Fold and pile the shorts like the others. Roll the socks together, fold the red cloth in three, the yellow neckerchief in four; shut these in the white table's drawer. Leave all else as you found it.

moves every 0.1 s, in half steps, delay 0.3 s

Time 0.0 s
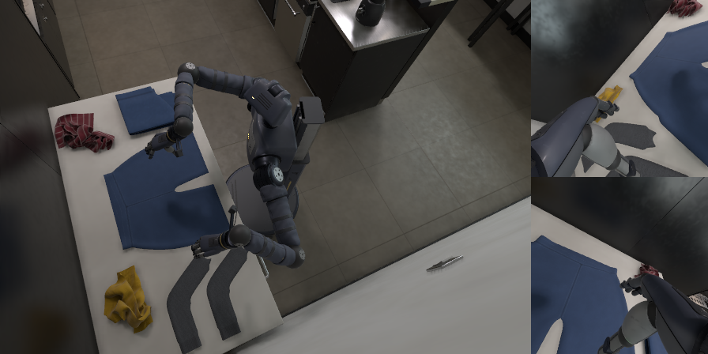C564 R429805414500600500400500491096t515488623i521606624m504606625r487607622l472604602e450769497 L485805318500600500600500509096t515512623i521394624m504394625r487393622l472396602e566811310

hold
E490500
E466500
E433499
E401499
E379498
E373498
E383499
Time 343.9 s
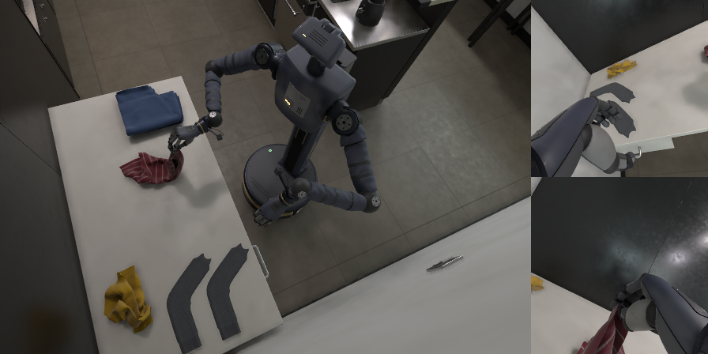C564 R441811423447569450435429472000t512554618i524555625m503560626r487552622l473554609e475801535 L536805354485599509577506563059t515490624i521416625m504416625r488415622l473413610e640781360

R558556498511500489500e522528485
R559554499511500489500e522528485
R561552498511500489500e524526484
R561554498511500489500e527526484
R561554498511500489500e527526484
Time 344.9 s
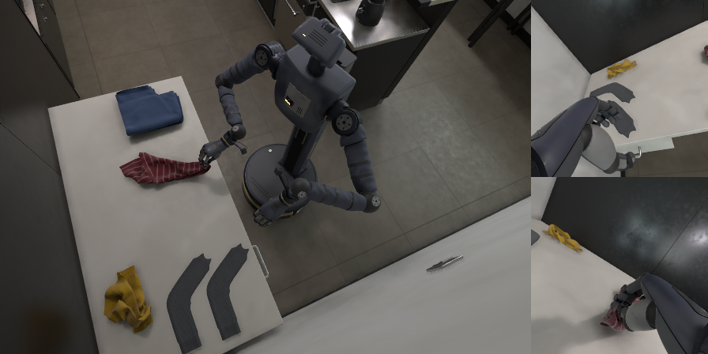C564 R473842423464587465422452461000t512555618i524555625m503560626r487552622l473554609e487815528 L536805354485599509577506563059t515490624i521416625m504416625r488415622l473413610e640781360

R549546498511500489500e522516480
R542538496511500489500
R530528495508500491500
R521522498506500494500
R511512500503500497500
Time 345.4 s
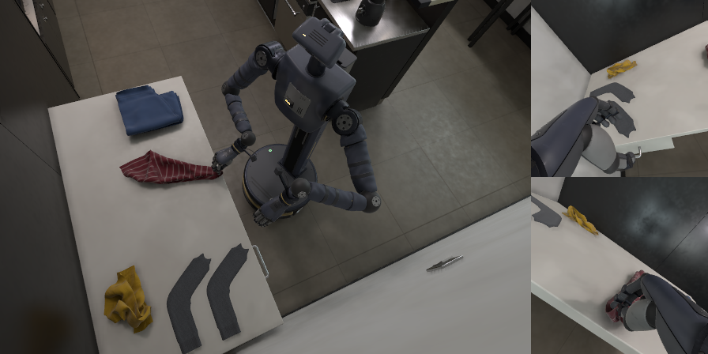C564 R488855422474593475417465456000t512555618i524555625m503560626r487552622l473554609e495821523 L536805354485598509577506563059t515490624i521416625m504416625r488415622l473413610e640781360

hold
hold
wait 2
R510500501
R523502502
R531504502
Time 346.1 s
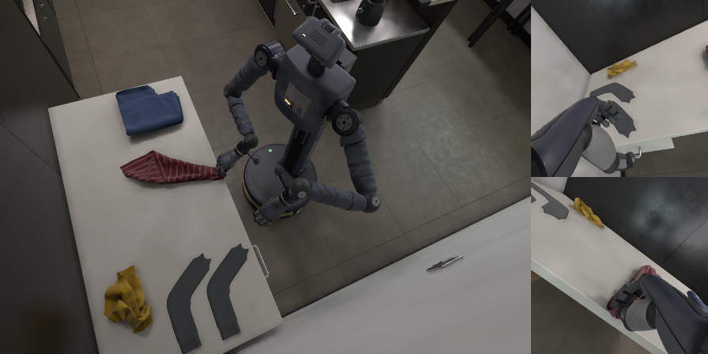C564 R492859422478595478416470455000t512555618i524555625m503560626r487552622l473554609e498823521 L536805354485598509577506563059t515490624i521416625m504416625r488415622l473413610e640781360

R530504501t508523485
R518502501t507515492i496484493m501488495r500501500l500501500
R509500503t504495502i497495498m501494497r500506500l500505500
R506498503t503481506i498503500m501498499r500508500l500506500
R506498503t504478507i499504500m501499499r500507500l500507500
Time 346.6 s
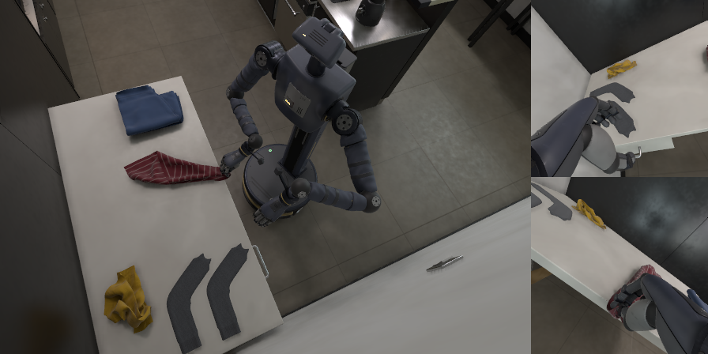C564 R498860422478595478416470455000t512555618i523556625m503561626r487552622l473554609e502825520 L536805354485598509577506563059t515490624i521416625m504416625r488415622l473413610e640781360

R506498503t506473507i499507500m501501498r500506500l500507500
R506498503t503486502l500504500
R506500503t500494500i500505500m500505500r500505500l500505500
R504500501
R504498501t499499499i500504500m500505500r500505500l500505500
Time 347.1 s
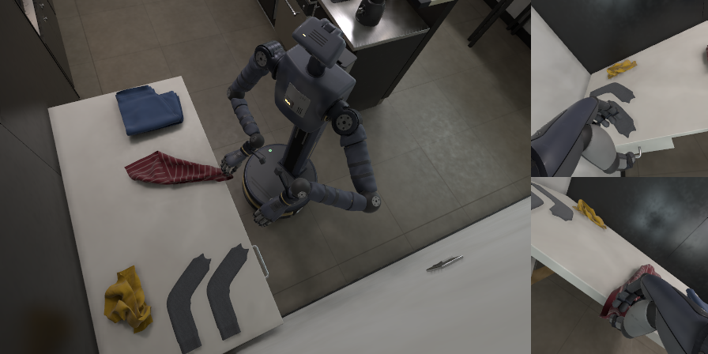C564 R499860423478595478416470455018t516529625i521562625m504561625r487562622l473564609e502825521 L536805354485598509577506563059t515490624i521416625m504416625r488415622l473413610e640781360

R506498503t500498500i500504500m500504500r500504500l500504500
R506496503
R504490501t500496500i500503500m500503500r500504500l500504500
R503484503t500497500l500503500
R503476503t500496500i500503500m500503500r500504500l500504500e490496496
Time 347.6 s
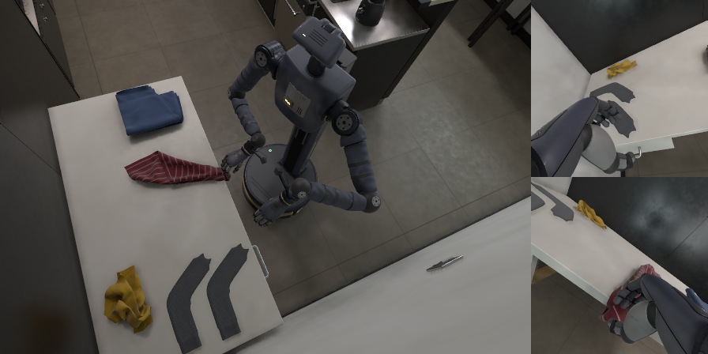C564 R501859424478595478416470455027t515526624i521568625m504568625r487568622l473570609e503826521 L536805354485598509577506563059t515490624i521416625m504416625r488415622l473413610e640781360

R503466506t500497500i500504500m500504500r500503500l500503500
R501456504t500496500i500504500m500504500r500503500l500503500
R499448504500498500500t500496500i500504500m500504500r500503500l500503500
R496442504t500496500i500503500m500503500r500503500l500504500
R490434510503494500500i500503500m500503500r500503500
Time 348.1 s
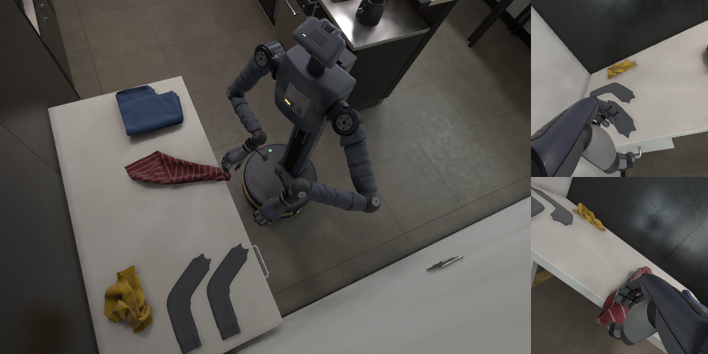C564 R501853424478595478416470455035t515522624i521572625m504572625r487573622l472575609e502825520 L536805354485598509577506563059t515490624i521416625m504416625r488415622l473413610e640781360

R483426514506488500500t500497500i500503500m500503500r500503500l500503500e462482496
R475418520507482501500e446472501
R469414523509480503500t500497500i500502500m500502500r500502500l500502500e443466504
R469418523509478503500t500498500
R472428520507480501500i500502500m500501500r500502500l500502500
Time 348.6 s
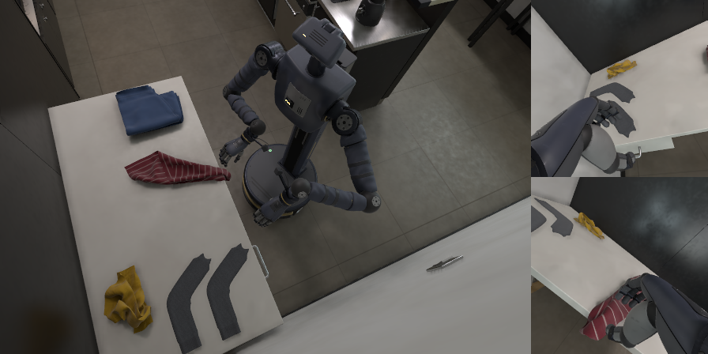C564 R499835427479596479419471449045t515517624i521577625m504577625r487577622l472580609e497823519 L536805354485598509577506563059t515490624i521416625m504416625r488415622l473413610e640781360

R479444516506484500500i500501500l500501500
R485460510504490501500
R490478504503494500500
hold
hold
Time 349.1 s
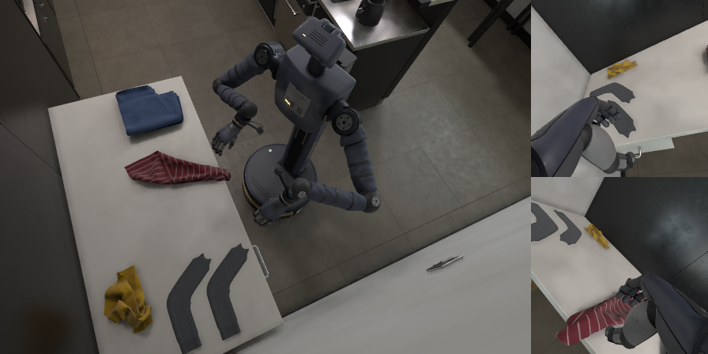C564 R492817432481596482430474434049t515515624i521579625m504579625r487580622l472582609e484814521 L536805354485598509577506563059t515490624i521416625m504416625r488415622l473413610e640781360

hold
B503500502
B512500508
B525500517
B538501525
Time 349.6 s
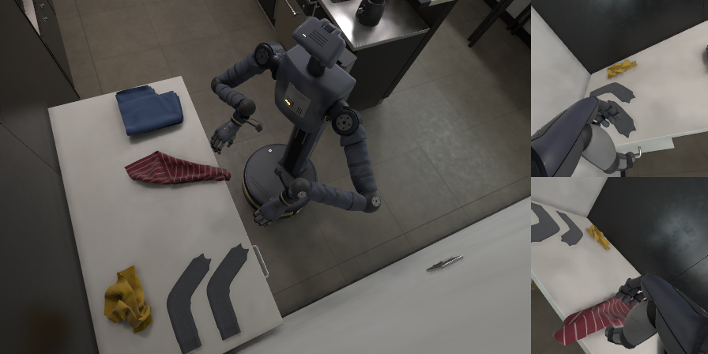C564 R491815432482597482431474432049t515515624i521579625m504579625r487580622l472582609e482813520 L536805354485598509577506563059t515490624i521416625m504416625r488415622l473413610e640781360

L497506491 B548501532
R497502494500500500500 B556502536
B562502540
R502500499 B565502542
B564502542
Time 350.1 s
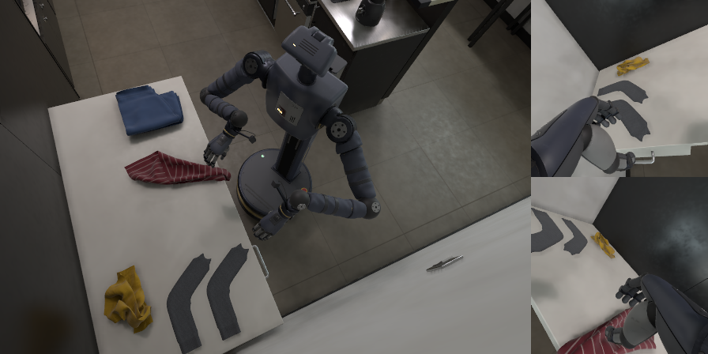C564 R482815408483597480438474426049t515515624i521579625m504579625r487580622l472582609e465813495 L534805334484599507571506570059t515490624i521416625m504416625r488415622l473413610e638781351

B560502541
B554502536
B546502530
B535501522
B522501513
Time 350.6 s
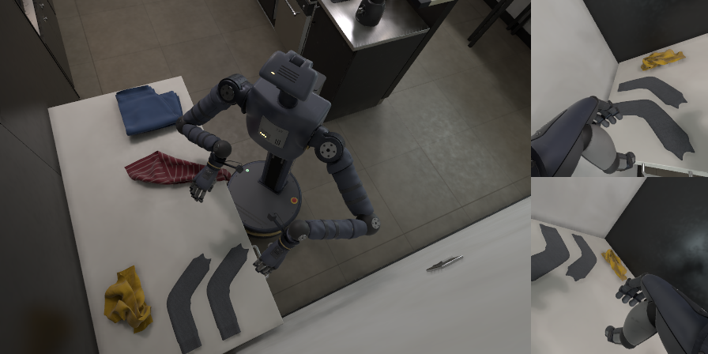C564 R474815371486597478448474418049t515515624i521579625m504579625r487580622l472582609e447813460 L535805305484599505560506579059t515490624i521416625m504416625r488415622l473413610e636781338

R499498507 L498496505 B509500505
hold
R502496508
hold
hold
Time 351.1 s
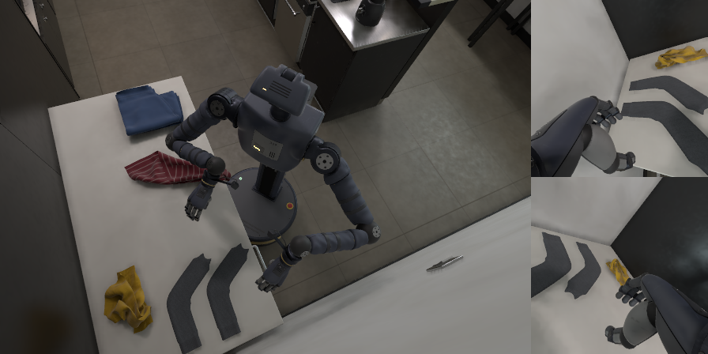C564 R471815355488597478453474415049t515515624i521579625m504579625r487580622l472582609e438813438 L537805293483598504556506583059t515490624i521416625m504416625r488415622l473413610e635781330

hold
hold
hold
R501500502 L501500502
R500510500e500510500 L500510500e500510500
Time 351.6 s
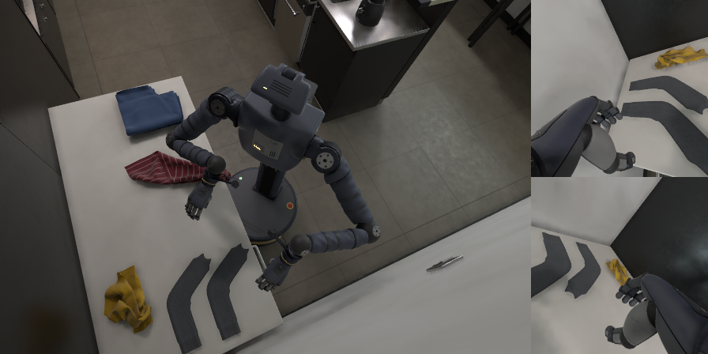C564 R471815356487597477453474415049t515515624i521579625m504579625r487580622l472582609e438813438 L537805293483598504556506583059t515490624i521416625m504416625r488415622l473413610e635781330

R499528498e500526500 L499526498e500526500
R500542500e501540502 L500542500e500540500
R500546500e500544504 L500548500e501544502
R500544500e499542503 L500544500e500542500
R500534500e500540496 L500532500e499540498
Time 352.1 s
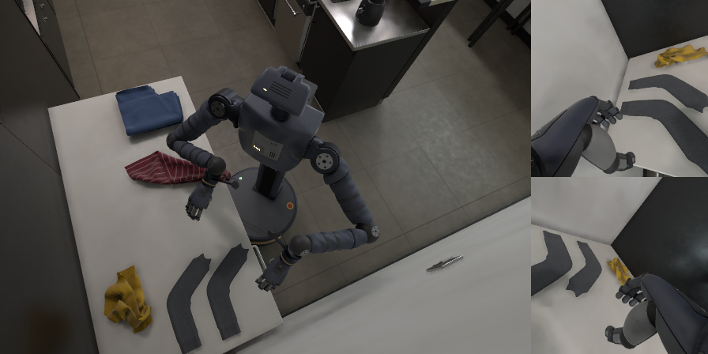C564 R472819356487597477453474415049t515515624i521579625m504579625r487580622l472582609e438815438 L537809293483599504556506583059t515490624i521416625m504416625r488415622l473413610e635784330

R500518500e499526494 L500516500e499524498
hold
hold
hold
hold
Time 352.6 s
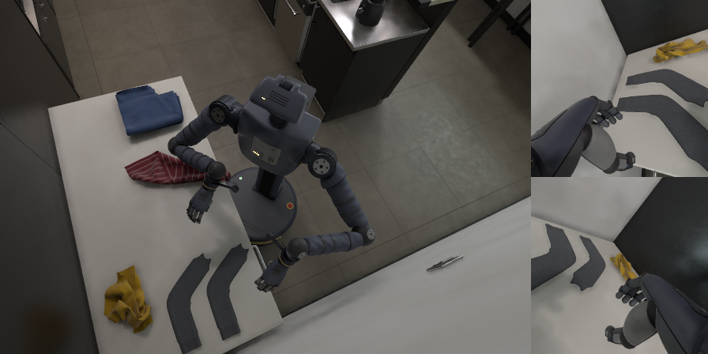C564 R472828356488597477453474415049t515515624i521579625m504579625r487580622l472582609e438825438 L537817293483598504556506583059t515490624i521416625m504416625r488415622l473413610e635794330

R498500488502500499500t500499500m500501500
R496500472505500497500i500501500r500501500l500501500
R494502453507502496500m500501500
R494504439509502495500t500498500i500502500m500502500r500502500l500502500
R492508424510502494500
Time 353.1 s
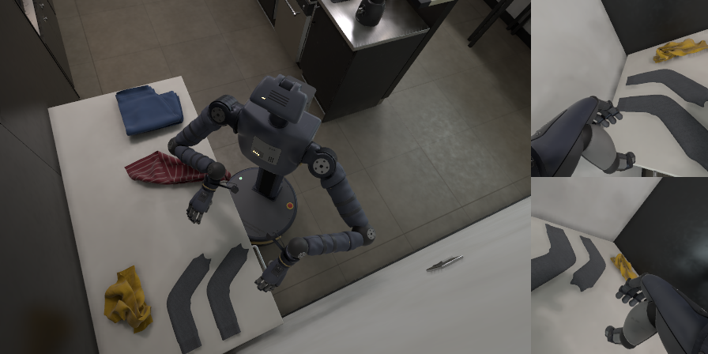C564 R471827354488597478453475415050t515514624i521579625m504579625r487580622l472582609e438825437 L537817293483599504556506583059t515490624i521416625m504416625r488415622l473413610e635794330

R489512415512502493500t500497500i500503500m500503500r500502500l500502500
R487516411512504493500i500502500m500502500
R488520413510504494500t500498500i500502500m500502500r500502500l500502500e517484436
R487524415508502493500
R486526416506502494500t501498500i500502500m500502500r500503500l501502500
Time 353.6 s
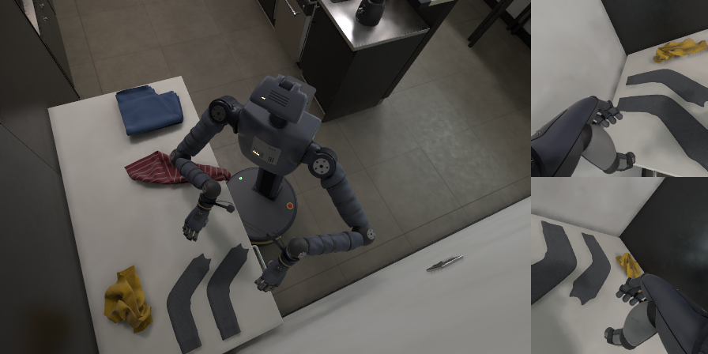C564 R469830336493599488451486414055t515512624i521582625m504582625r487582622l472585609e442824422 L537817293483599504556506583059t515490624i521416625m504416625r488415622l473413610e635794330

R485528419507502496500
R486530421505500497500t500497500i500503500m500502500r500502500l500502500
R485534424503500498500t500498500i500502500
R484536426502502499500t500497500i500502500m500502500r501502500l500502500
R485536428502502499500
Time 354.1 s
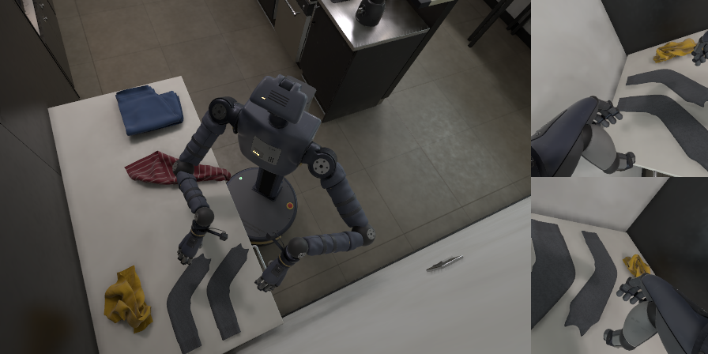C564 R466837314498600497448497414060t515509624i521584625m504585625r487586622l473587609e448820406 L537817293483599504556506583059t515490624i521416625m504416625r488415622l473413610e635794330

R483538429t500498500i500502500m500503500r500502500l500501500
R483544432
R482550435t500498500i500502500r500502500l500502499
R483548445
R486544458m500501500
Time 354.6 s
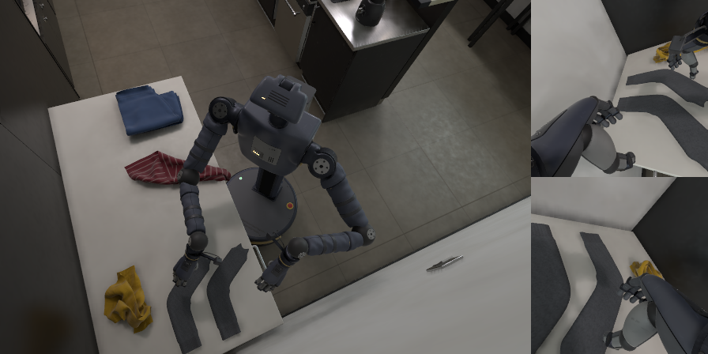C564 R462847295500600500448500415066t515506624i521587625m504588625r488588622l472589609e455815394 L537817293483599504556506583059t515490624i521416625m504416625r488415622l473413610e635794330

R489534467
R490526478l500501500
R494520490e502488492
R498518497e496492497
R498516501e496496500
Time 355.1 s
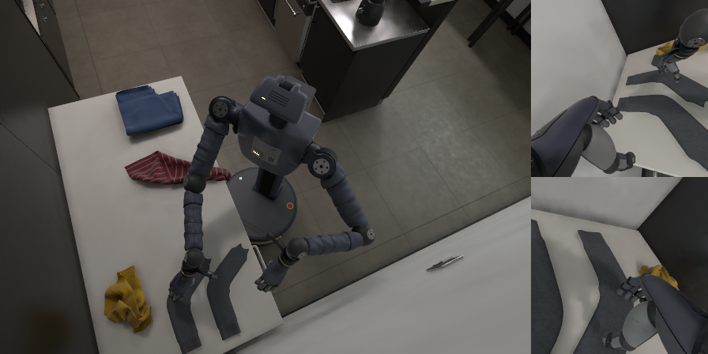C564 R458858282499600500448500415069t515505624i521589625m504589625r488589622l472591608e463809384 L537817293483599504556506583059t515490624i521416625m504416625r488415622l473413610e635794330

R500516500e497498502
R500510500
R500504500
Rm501500500
hold
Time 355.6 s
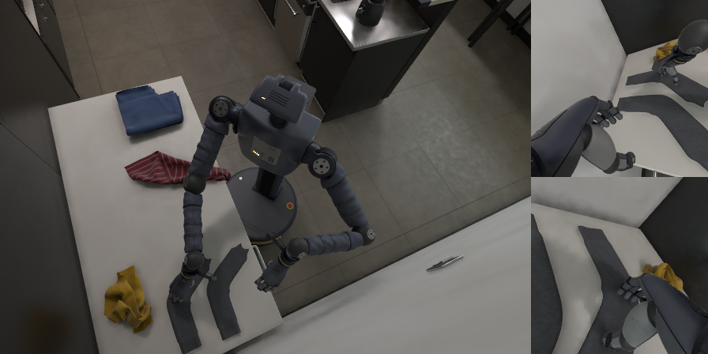C564 R458862281499600499448499415070t515504624i521589625m504589625r488589622l472592608e463807383 L537817293483598504556506583059t515490624i521416625m504416625r488415622l473413610e635794330

R499504503
R497504506
R494504515
R490504524
R485504531 L498500501
R482504537
R481504545m499501501
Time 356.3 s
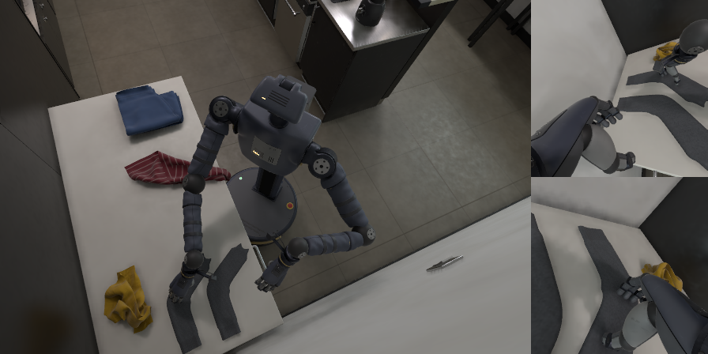C564 R458862282499600499448499415070t515504624i521589625m504589625r488589622l472592608e462808384 L537817293483598504556506583059t515490624i521416625m504416625r488415622l473413610e635794330

R481504547
R479504548
R479504548
R479504548m500499500
R480504546
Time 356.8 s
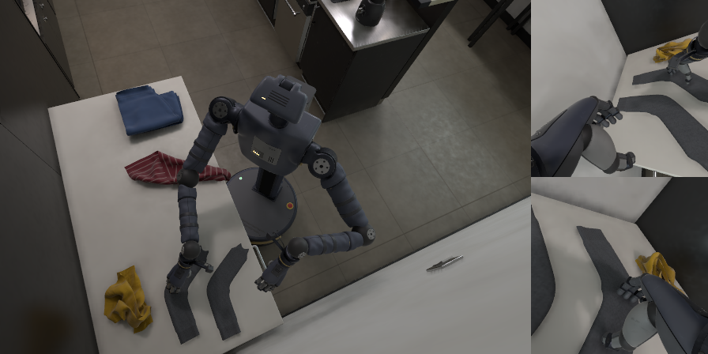C564 R454862292499600499448499415070t515505624i521589625m504590626r488589622l472592608e454814393 L537817293483598504556506583059t515490624i521416625m504416625r488415622l473413610e635794330

R480504546
R481504547t499499500
R482504549
R484504550e471504546
R487504551m500499499
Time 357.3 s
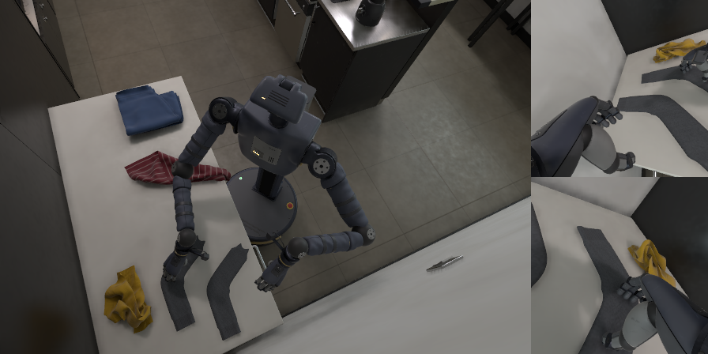C564 R449862304499600499448499415070t515505624i521589625m504590626r488589622l472592608e447818405 L537817293483598504556506583059t515490624i521416625m504416625r488415622l473413610e635794330

R489506550
R490504551
R492504552
R492504552
R494504551
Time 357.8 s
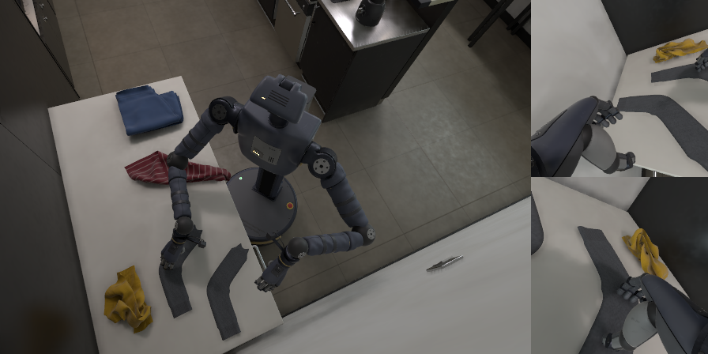C564 R445862316499600499448499415070t515504624i521589625m504589625r488589622l472592608e440820416 L537817293483598504556506583059t515490624i521416625m504416625r488415622l473413610e635794330

R494504551
R496504546m501500501
R496504539
R498504529
R498504522
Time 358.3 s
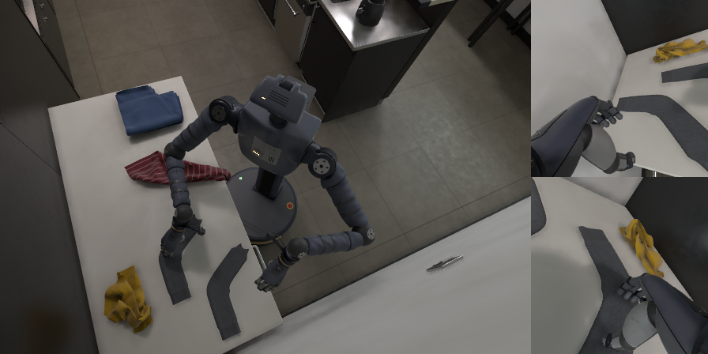C564 R443862329499600499448499415070t515504624i521589625m504589625r488589622l472592608e435821429 L537817293483598504556506583059t515490624i521416625m504416625r488415622l473413610e635794330

Rm499500500
R499504507
Rt500500501
hold
R498502501m500499500 L499500498
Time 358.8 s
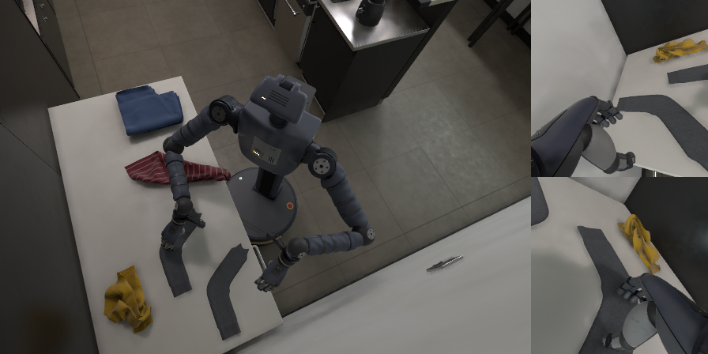C564 R443862336499600499448499415070t515504624i521589625m505590625r488589622l472592608e434821435 L537817293483598504556506583059t515490624i521416625m504416625r488415622l473413610e635794330

R498492501t500499500i500499500r500498500l500498501 L494504494
R498478501t500507500i499494501m500498500r500494500l500494501 L486508487t500499500i500501500m500501500r500501500l500501500
R500464500t501519499i499489500m500495500 L478512478
R506458499t501524497i499487499m500493499 L473516467499502498500t500498500m500500501r500502500l500502500
R525458495t500495499i500504500m500500499r500503500l500503500 L461522455498508497500t500494500i500503500m500501500
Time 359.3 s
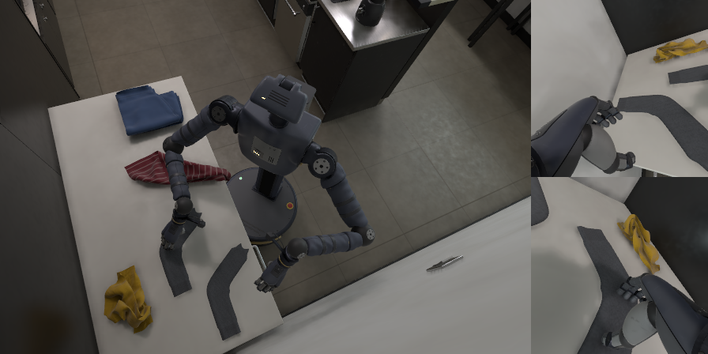C564 R443861336499600500448499415070t515504625i521588625m504589625r488588622l472591609e434821435 L536818293483598504556506583059t515490624i521416625m504416625r488415622l473413610e634794330

R544458489t499488500i501507500m500501500r500502500l500502500 L453530444497516495500t500499500i500501500m500501500r500502500l499502500
R568462483e517504456 L446534436493524492500t500495500i500503500m500502499
R585464480t500497500i501500500m500498501r500498500l500499500e526506444 L446536436491528489500t500500501i500501500m500501500r500502500
R598470478500500500500i500499500l500500499e538512437 L447538438491528489500t500495500i500503500m500501500
R605474476t500502500i500497500m500497500r500497500l499502499e550516433 L450540439491528489500t500501500i500501500m500502500l500501500
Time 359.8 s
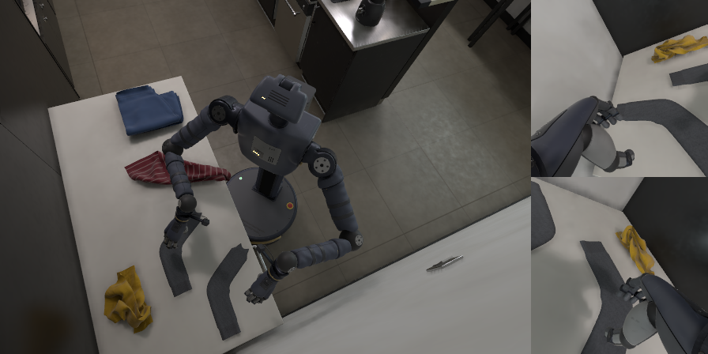C564 R449850335499600499448499415059t515511624i521585626m504586625r488586622l472588610e433819431 L527824281487599504563505578054t515487624i521418625m504417625r488418622l473416610e623798326

R605482476t500507500i499497500m500499500l499501499e555514435 L454542441492524490500r500501500
R601488476t500503500i500497500m500497500r500498500l499504498e557512438 L457542448494518494500t500502500i500501500m500502500r500501500l500502500
R591496479t500508500i500496500m500497500l499501498e555510447 L464544456496512497500r500501500
R583504481498500501500t500499500i500498500r500498500l499505498e552508457 L469544460m500500501r500501500
R579516481t500505500i500497500l500499498 L472548465t500495500i500502500m500501500r500501500
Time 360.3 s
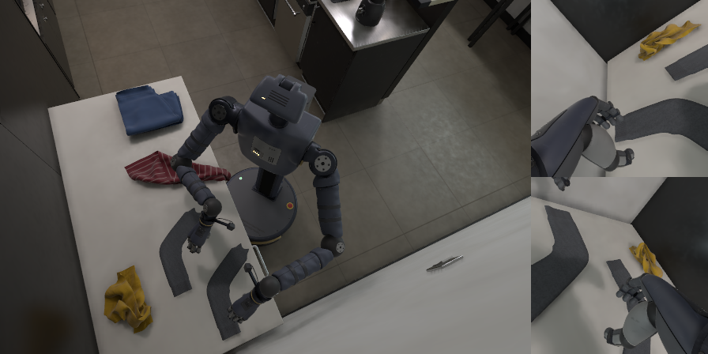C564 R479843328499600499447499415053t515514624i521582625m504583625r488583622l473582611e448823411 L513836263498600500581502559050t515486624i521421625m504420625r488420622l472418610e601799319

R577526482t500499500i500499500r500497500l500500499 L473550467t500499500i500501500m500501500r500501500l500501499
R577538482t500499500m500498500l500496500 L476550470t500495500i500503500m500502500r500501500
R574544482t500499500m500499500r500498500l500497500 L478550473t500501500i499500500r500501500l500501500
R565544485i500499500m500498500 L482546480i500499500m500501500
R552542487m500499500r500499500 L488540486i500499500
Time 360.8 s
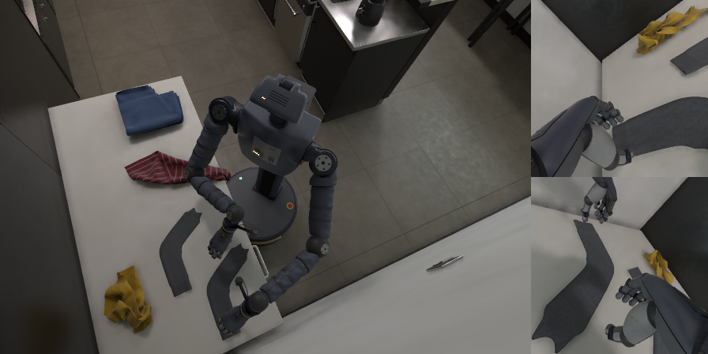C564 R498847323498600498447498415048t515517625i521578625m504580625r488580622l473583609e459825403 L506847255498600499582502557046t515483624i521422625m504421625r488421622l472420609e589800319

R541534491m500498500l500499500 L492530490
R528526493m500499500e517502493 L494522494
R514520497 L498518497
R502518499 L499518498
R500518500 L500518500
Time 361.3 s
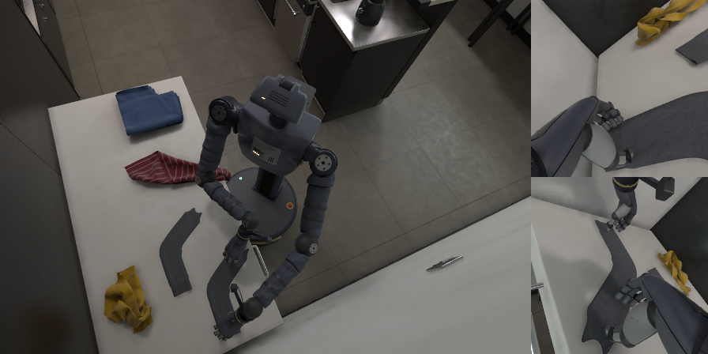C564 R513857319499600498447498415047t515516625i521578625m504578625r488578622l473580609e472828400 L502858250498600499582502557047t515484624i521422625m504422625r488421622l473420609e578801320

R500518500r500498500l500498500 L501516502r500503500l500502500
Rt500507499i500496499m500498499r500494500l500494500 L501510502t500492499i500504499m500502499r500507500l500506500
R499506503t501518497i500490499m500495499 L501508502t501480496i500510498m500506498
R498506501t503532491i499483497m500491498r500495499 Lt503466490i500518496m500510497
Rt505540484i499478494m500487497r500496499l500497500 Lt504461484i499521494m500513497r500503500l500503500
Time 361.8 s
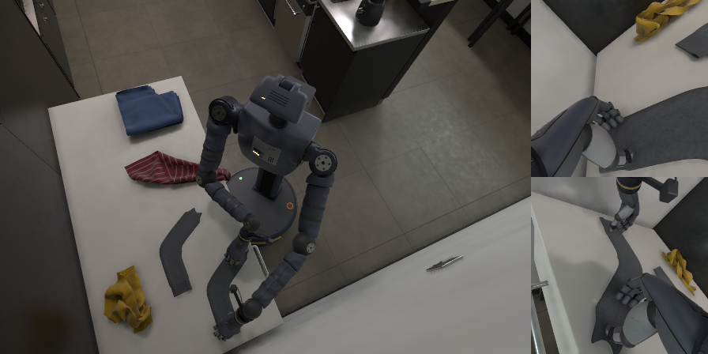C564 R514862319499600498448498415046t515516624i521577625m504577625r488577622l473579609e473828400 L502862250498600499582503557046t515484624i521423625m504422625r488423622l473421609e576802321

Rt503527489m500488498r500494500l500494500 Lt503474489i499516496m500511498r500505500l500505500
Rt500507498i500492498r500493500l500492500 Lt501492498i500508499m500507500r500507500l500507500
Rt499498503i500494500m500497501r500493500l500493500 Lt500502503i500506500m500503501r500507500l500507500
Rt499495503i500495500r500494500l500495500 Lt499505503i500505499r500505500l500506500
Rt499492504i500498500m500501501r500498500l500499500 Lt499508504i500501500m500499501r500502500l500502500
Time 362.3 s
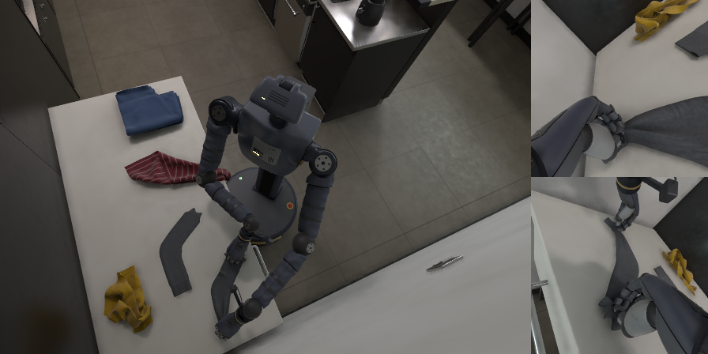C564 R514863319499600498448498415000t517549616i520562623m504563622r488568622l472570609e473829400 L502862250498600499582503557000t517449615i520439622m504436622r488432622l473429609e576803321

R500502500498500501500t499487504i500503501m500503501r500501500l500501500 Lt499514506i500496502m500498502r500499500l500499500
Rt499484505i501506502m500504502r500504500l500503500 L502502499498500501500t499517506i500493503m500497502r500497500l500497500
Rt499490504r499500500l501500500 Lt499511504r500500499l500500499
Rt500499501i500501500m500500501r500496500l500496500 Lt499510503i500499501m500500501r500500499l500500499
Rt501509497i500494498m500497499 Lt499505502i500503500m500503500r500502500l500502500
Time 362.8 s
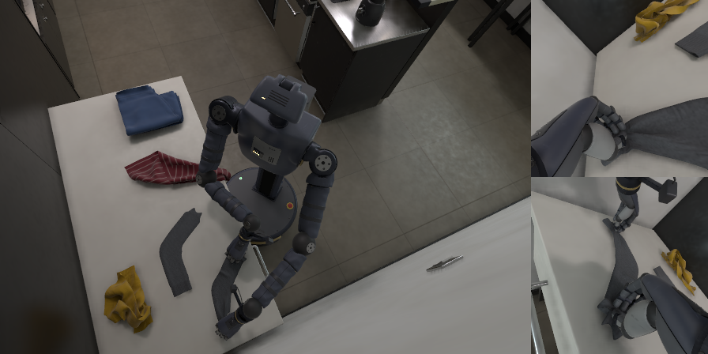C564 R514862319498600497448496415011t516537622i521562624m504564624r488564622l472566609e473829400 L502862250497600498582503557009t516461622i521438625m504436625r488436622l473434609e576803321

Rt502520492i499488496m500494497 L502508499500500500500t500496499i500506498m500502499r500505501l500505501
R499504498498500501500t503528486i499484494m500492496 Lt501484495i500511497m500505498r500506500
Rt504527485i499485494m500492497 L503508501499500503500t503471487i500516494m500508497l500504500
R500500500498500501500t504525485i500483493m500493498r500499500l500499500 Lt499504502i500501501m500503501r500505500l500506500
Ri500483493r500498500l500498500 Lt499515505i500499502m500501502r500504500l500506500
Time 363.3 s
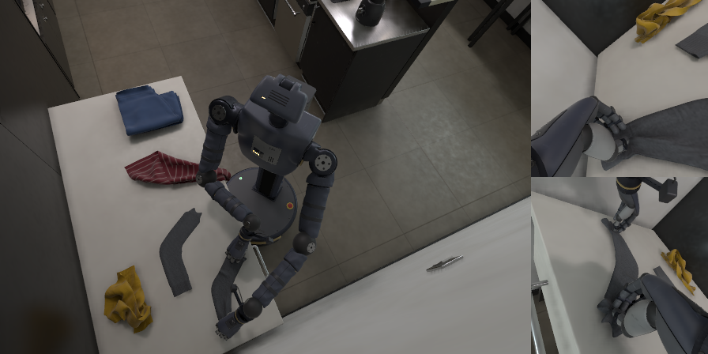C564 R514862319498600497448496415000t516545620i521559623m504561623r488560621l472562609e473829400 L502862250497600498582504557009t516463623i521440625m504438625r488439622l473437610e577803321

R500500500t504519489i499483493m501495499r500497500l500497500 L500502500m500501502r500505500l500506500
Rt504519489i498482493m501495499r500497500 Li500502501m500503501r500505500l500506499
Rt499487508i499501502m500501503r500495500l500495500 Li500503501m500504501r500505500l500506500
Rt499487508i499500502r500495500l500495500 Li500504500m500504500r500505500
Rt499490506i498498501m500499502r500495500l501495500 Li500505499m500505500r500504500
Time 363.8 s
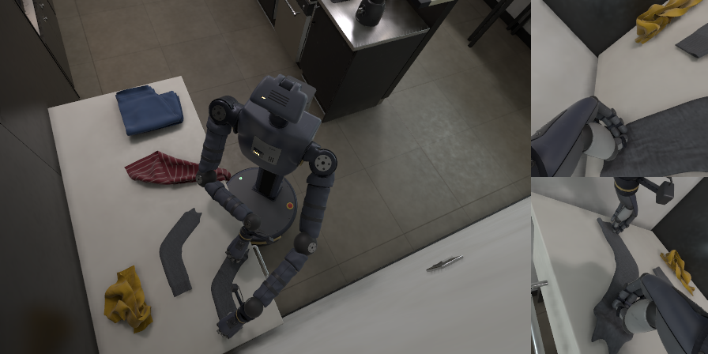C564 R514862319497600496448495415000t516555617i522558624m504555622r488557622l472559609e473829401 L502862250495600497582505557002t515462623i521446625m504445625r488447622l473447609e578804321

Rt500496503i499495500m500497501r500495500l501495500 Li500505499m500505500
Rt500502501i500494500m500496501r500495500l500495500 Lm500505500
Ri500494500m500495500r500496500l500496500 Lt502487496i499506497m500503498
R500500500500500500500i500493499m500495500 L500502500t504470487i498515493m501506496
Rt501504499i499493498m500498499 L499500498t506460477i498521488m501509493
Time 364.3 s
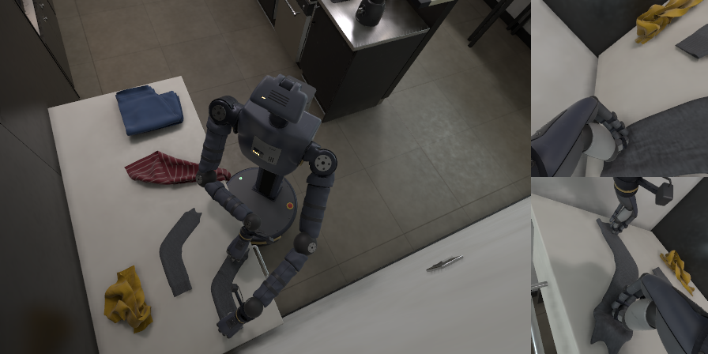C564 R514862319497600495448495415000t515545624i521556626m504553625r488550622l472552609e473829401 L502862250495600497582505557000t515464624i521451625m504452625r488453622l473451610e578803321

R499502498t503523491i498484494m500492496 Lt506464479m501508495
Rt505539480i497476489m501488494 Lm500509495
Rt507545473i497472486m502486493 L500500500t507468480
Lt507468480i497523487m502510495
hold
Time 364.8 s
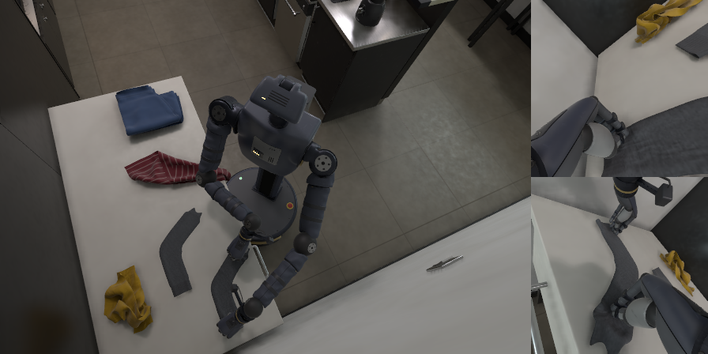C564 R514862319497600495448495415000t513548624i521552626m503549625r488547622l472549609e473829400 L502862250496600497582505557000t513454621i521452625m503454623r488453622l473451610e577803321

Ri496474486
Rm503488493
R500498500 L500498500t506472484i497521489m501509495
R500492500 L500492500t506470482i497523488m501510495
R500484500t507536477i496476487m502488493 L500484500t506471483i497521489m501509495
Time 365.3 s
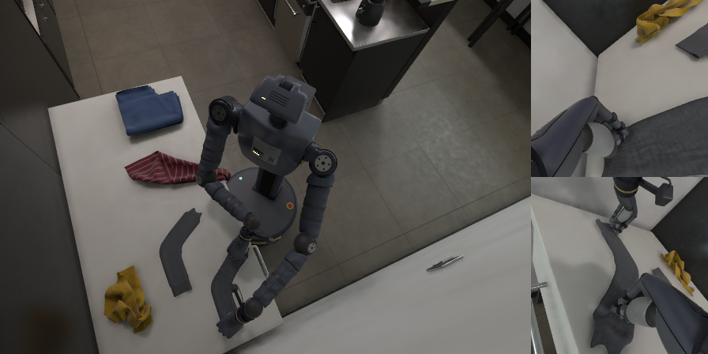C564 R514862319497600495448495415000t513552623i522549625m503548625r488547622l472549609e473829400 L502862250496600497582505557000t514454621i522451625m504454624r488453622l473451610e577803321

R501478502t504520489i497487494m501495497r499504500l500504500 L500476500t505483492i498512494m502503497r500496500l499496500
R501474502t502499499i499497498m500502499r500506500l500505500 L498472501t502501501i500498499m500493501r500492500l499494500
R498472501t502484502i500510501m501509500r500510500l500511500 L498470501t500512503i500490500m499487502r500488500l499487500
R494470501t503488502i501504500m501504500r500505500l500505500 L499470503i501493500m499490501r500491500l500491500
R490470503t502480503i500511500m500510500r500509500l500510500 L502472503500498500500t500515502i500491500m500490500r500491500
